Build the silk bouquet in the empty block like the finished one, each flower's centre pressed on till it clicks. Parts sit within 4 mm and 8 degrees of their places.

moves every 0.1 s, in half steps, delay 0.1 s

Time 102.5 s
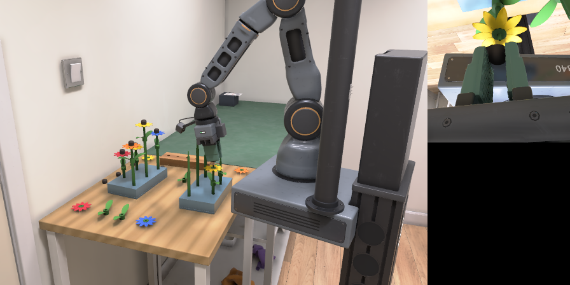C518 R499595511520598493531500595017e543482503

R501512503
R499512502
R500510500
R500510500
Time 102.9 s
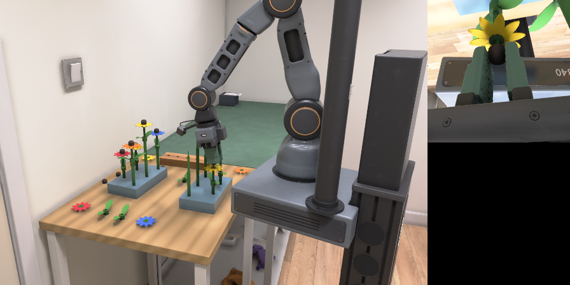C518 R500597511520598493531500595017e541482503

R500510500
R500508500
hold
hold
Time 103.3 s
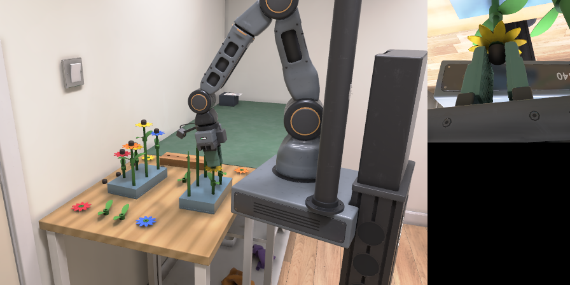C518 R500600511520598493531500595017e539483504

R500500500
hold
R500504500
R500508500
R500512500
R500518500
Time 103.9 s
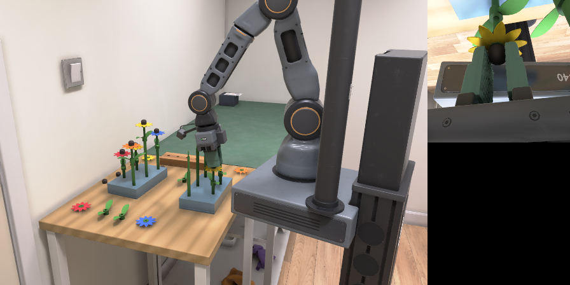C518 R500600511520598493531500595017e539483504

R500520500
hold
hold
R504516499
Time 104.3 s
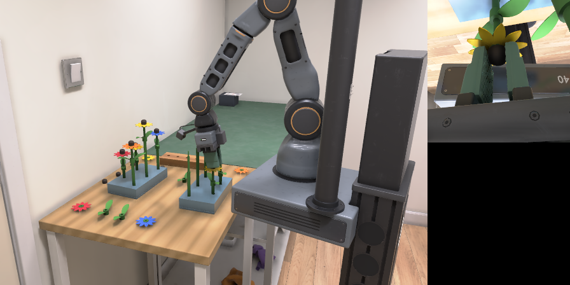C518 R499601511520598494531500595017e538483504

hold
R503512499
R503506499
R503502499
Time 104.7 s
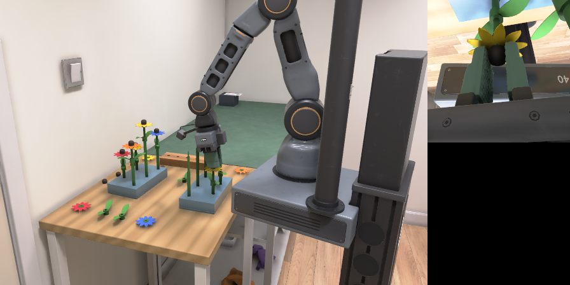C518 R499601511520598494531500595017e538483504

R502498501
R500498500500500500510
R500498500
hold
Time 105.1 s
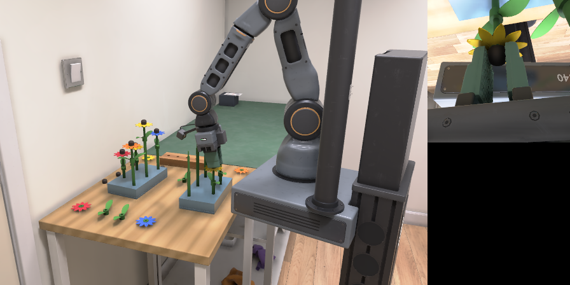C518 R500600511520598494531500595017e539483504

hold
hold
hold
hold
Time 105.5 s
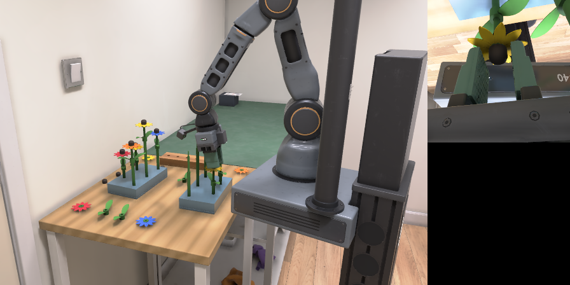C518 R500600511520598494531500595027e539483504

hold
R500486500
R496466499
R475442492501504503500
R450426480501506504540
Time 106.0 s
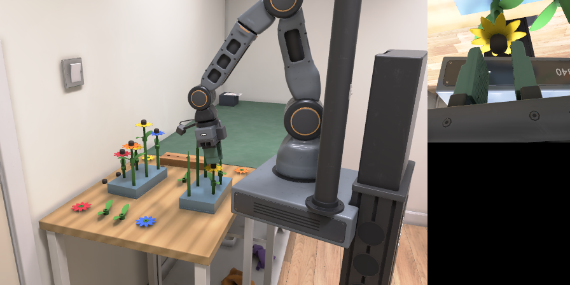C518 R499595511520598494531500595027e542482503

R420432474502508505540
R399450474504510508540
R384474475503512510540
R381496478503512510540
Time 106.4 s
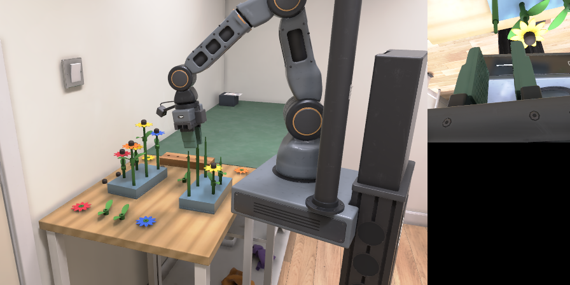C518 R480582505514599495538499593030e543482501

R379516484505514510535
R377532487504514512500
R381542490506514513500
R383550496506514513500
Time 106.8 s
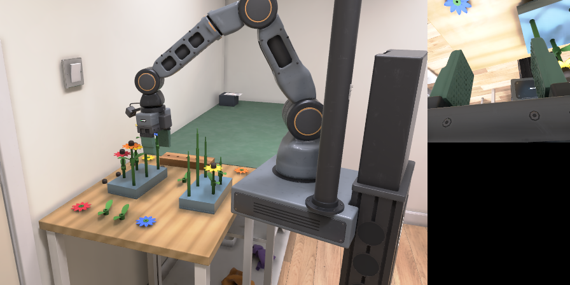C518 R455586502507600497547499588066e525488501

R387558497506514513500
R389562502506516513500
R393564503506514513500
R394570506507514511500
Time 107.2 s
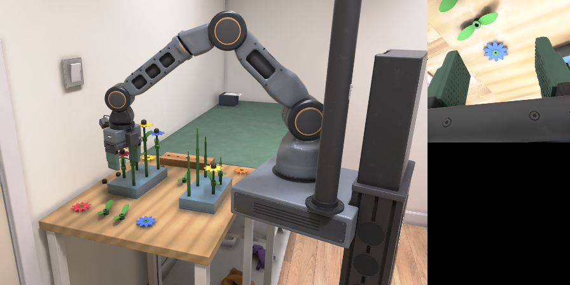C518 R430598502498600502557499582070e506502500

R396574506507512509500
R400574508507512509500
R404574509505510510500
R415568507504506508500
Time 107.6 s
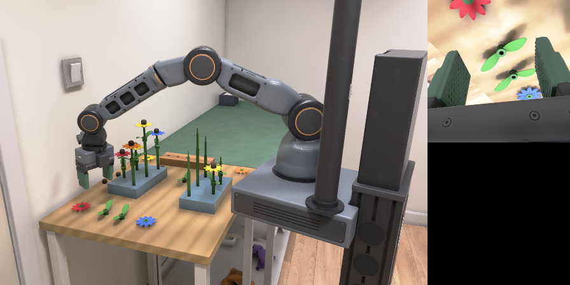C518 R408613503493599507564499577070e490524499

R440552507502504505500
R465534505
R482516504501502503500
R493506502
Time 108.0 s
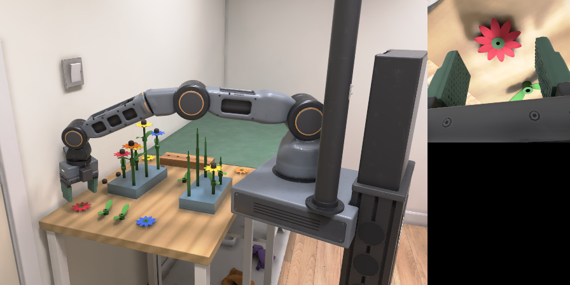C518 R397623504491599509566499575070e483547499

R499502502
hold
R499502502
R500516500
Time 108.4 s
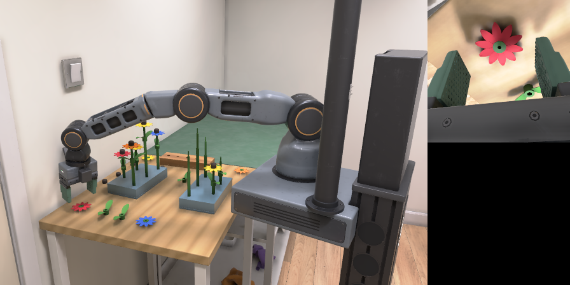C518 R397623504490599509567500575070e483549499

R501532498500502500500
R501538498
R500536500
R500526500
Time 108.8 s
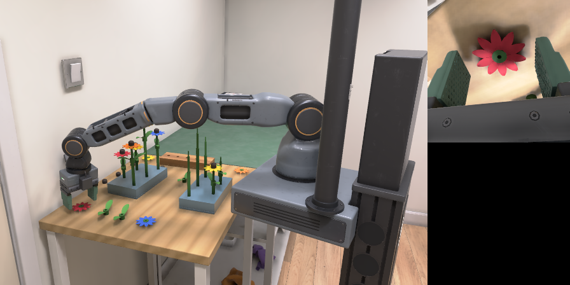C518 R397629504490599510567500574070e483553499

R500516500
hold
hold
R500500500500500500483
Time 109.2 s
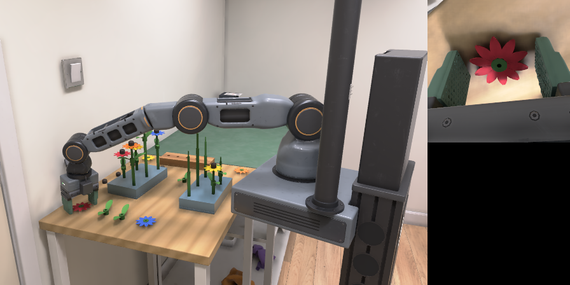C518 R397632504490599510567500574070e482557499

hold
hold
hold
hold
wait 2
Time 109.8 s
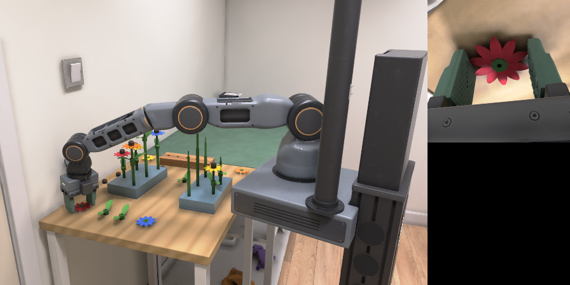C518 R397632504490599510567500574056e482557499

hold
R500484500500500500495
R504468501500502500500
R522454499500508500500
R543446498500514500500
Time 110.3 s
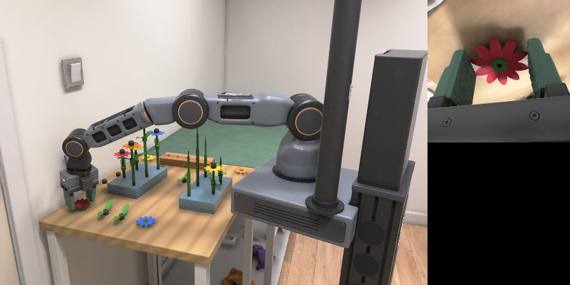C518 R398628504490599510568500573056e483553499

R563436496500522500500
R575430496500528500500
R584428495501534498500
R585430498499538497500
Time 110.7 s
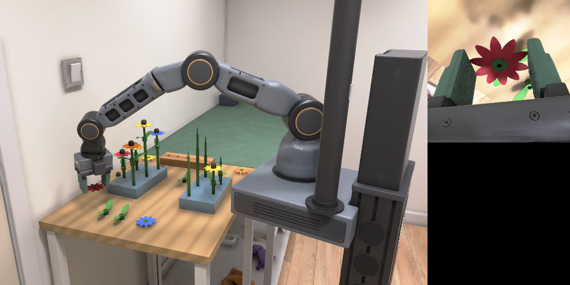C518 R411614503491599512580500560056e489527498

R587434498499540497500
R587438498501542498500
R588442497501544498500
R590444497499546497500
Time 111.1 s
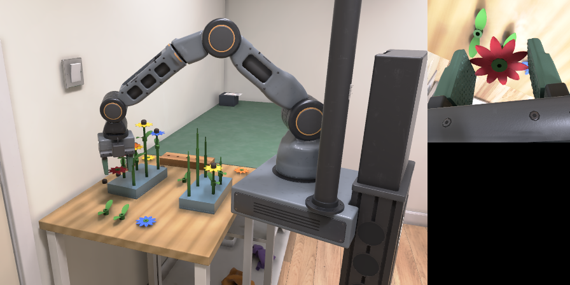C518 R430600503495599514594500533056e502506498

R592446498499548497500
R591450500501548498500
R593454500501548498500
R595460501501548498500
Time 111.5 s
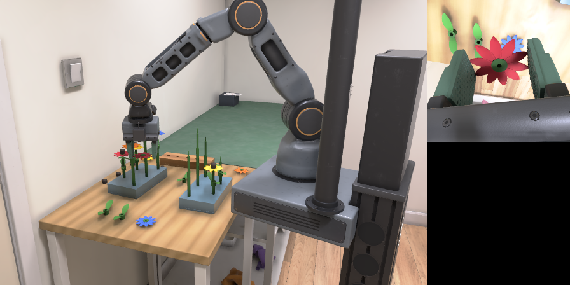C518 R449588502500599514600500499056e518492498

R596466504499548497500
R597470506498546499500
R601478514500546500500
R604488519501546498500
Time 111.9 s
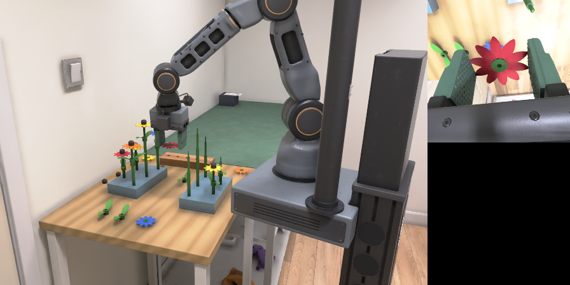C518 R471581503504599513594501465056e536484498

R601500526499544497500
R596512535499542497500
R589528550501540498500
R578540563501538498500
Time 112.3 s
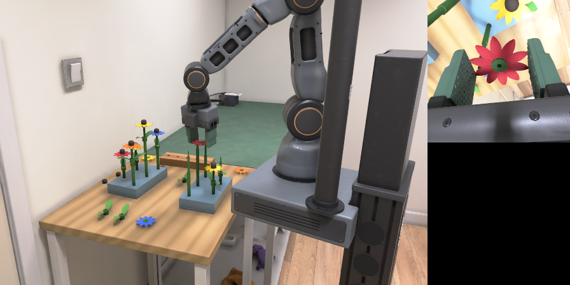C518 R492582510508599511578500437056e553480500

R560544571501534498500
R543542576500528500500
R528534567502520501500
R513520547503512499500
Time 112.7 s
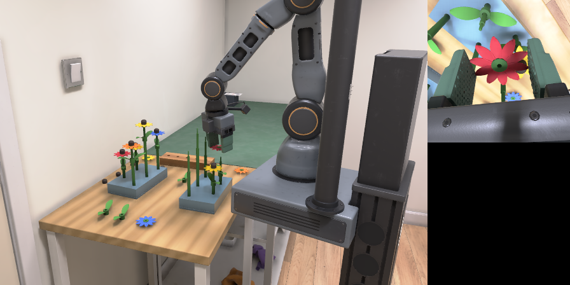C518 R504591525511599508561499421056e555480501

R504510525
R498504512500502500500
R498502506
hold
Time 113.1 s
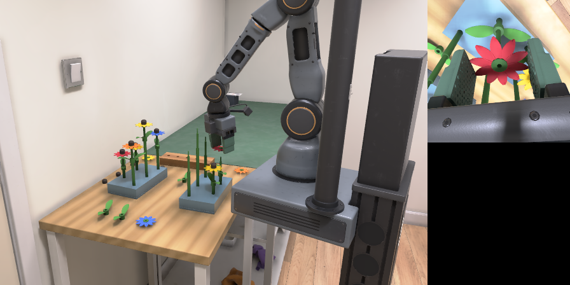C518 R505593530511599508558500419056e552480503

hold
hold
R499502502
R499506502
R499510502
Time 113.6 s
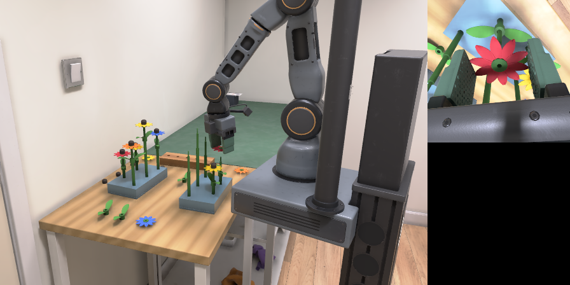C518 R505594530511599508558500419056e551480504

R499512502
R499512502
R499512502
R500510500
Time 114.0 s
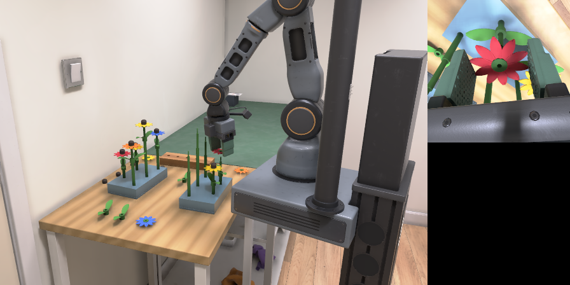C518 R505596531511599508558500419056e549481505

R500510500
R500512500
R500512500
R500510500
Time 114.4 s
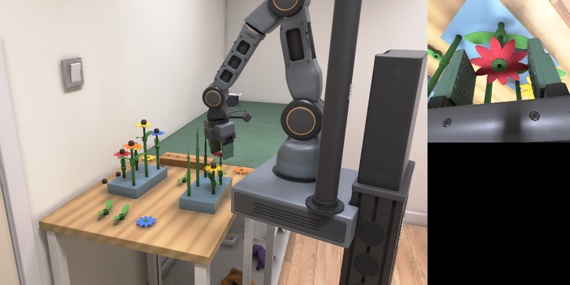C518 R505599531512599508558500419056e546481506

R500510500
R500512500
R500512500
R500512500
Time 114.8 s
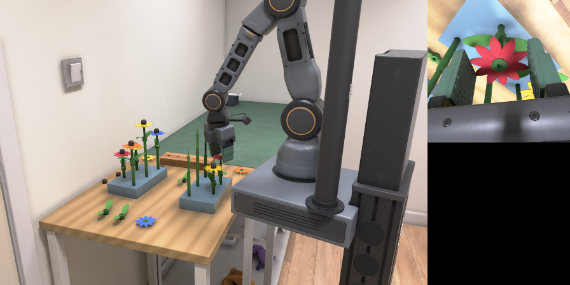C518 R505601531512599508558500419056e544482507

R500510500
R501506498
hold
R500500500
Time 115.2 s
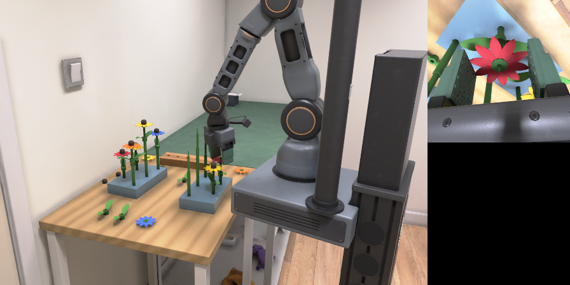C518 R505603530512599508558500419056e542482508

hold
hold
hold
R500500500500500500512
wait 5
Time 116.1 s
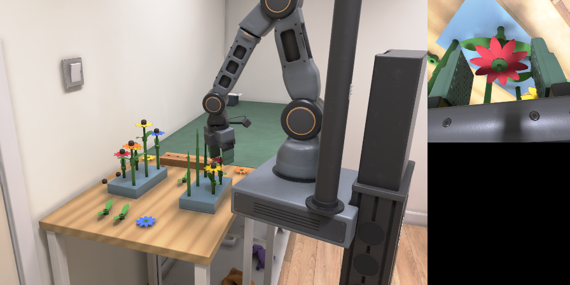C518 R505603530511599508558500419066e542482508

hold
hold
R500484500
R497464501
R492436506499502502500
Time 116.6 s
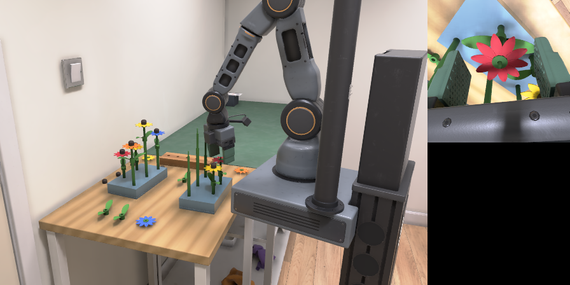C518 R505601530512599508558500419068e543482507

R481414512496504505460
R464412530495504507500
R446424551493504508500
R432456574492506510500
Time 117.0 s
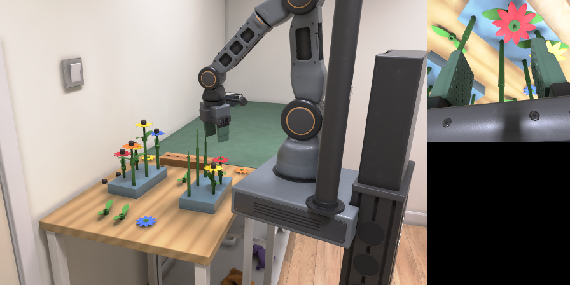C518 R499583535507600505556500417057e554480503

R427490589492506512500
R427520595491506514500
R429542594493508514500
R433558585494508513500
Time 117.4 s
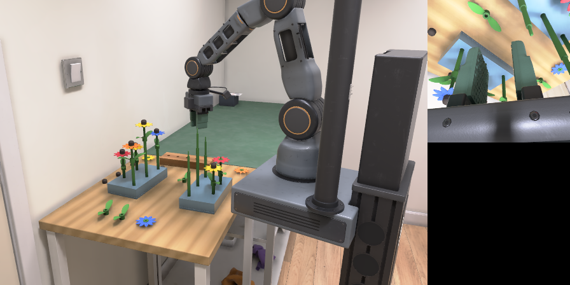C518 R484582554498600498552499415028e543483512

R433568578493506514500
R433576572495506515500
R431580565495506513500
R427586557494506511500
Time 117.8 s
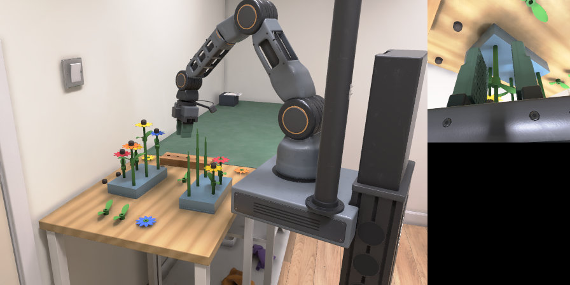C518 R469597570489599493548499412028e527493528

R425590550497506509500
R429586539497504508500
R435578528
R449562518
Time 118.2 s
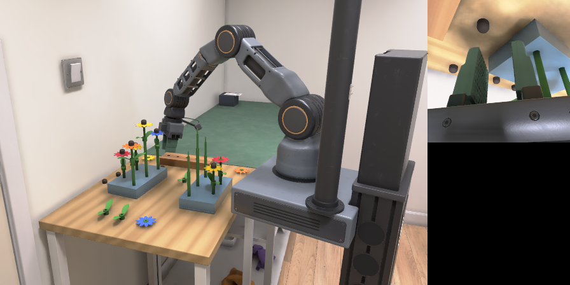C518 R454615579483598490545499411028e514510540

R468540508501500503500
R487518502
hold
hold
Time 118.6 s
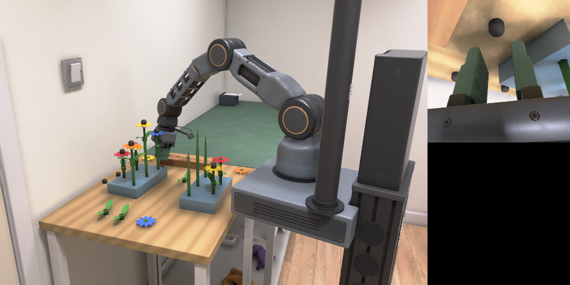C518 R448622581482598490545499411028e508520543

hold
R500518500
R500534500
R498540499
R498536499
